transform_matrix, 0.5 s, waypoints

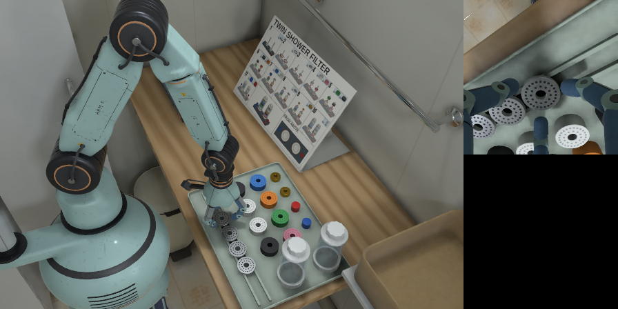R -116 -318 885, 0 0 -100, 57 -82 0, 52, tips 0 -35 146, 29 17 146, -29 17 146. Base. Camera -811 -107 1950, 63 -22 -75, -32 -95 1
matrix: 0.822 0.569 0.001 -0.116 0.569 -0.822 -0.002 -0.318 -0.001 0.002 -1.000 0.885; gripper: 0.052; thumb: 0.000 -0.035 0.146; index: 0.029 0.017 0.146; middle: -0.029 0.017 0.146
base: 0.000 0.000 0.000

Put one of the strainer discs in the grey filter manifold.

matrix: 0.822 0.570 0.000 -0.116 0.570 -0.822 -0.003 -0.318 -0.001 0.003 -1.000 0.871; gripper: 0.060; thumb: 0.000 -0.038 0.147; index: 0.033 0.019 0.147; middle: -0.033 0.019 0.147
